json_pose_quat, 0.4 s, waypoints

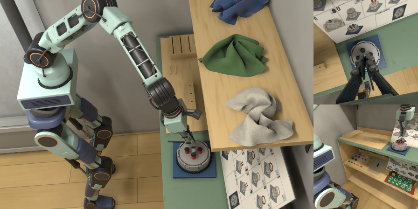R 550 -385 1006, 29 -5 -96, -13 -99 1, 4. Base. Camera 476 -1106 2109, -2 63 -77, 99 -8 -9
{"arm": {"position": [0.550, -0.385, 1.006], "rotation": [0.013, 0.987, -0.066, 0.149], "gripper": 0.004}, "base": [0.000, 0.000, 0.000]}

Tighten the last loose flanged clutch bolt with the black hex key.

{"arm": {"position": [0.553, -0.365, 0.999], "rotation": [-0.058, 0.944, 0.279, 0.166], "gripper": 0.000}}
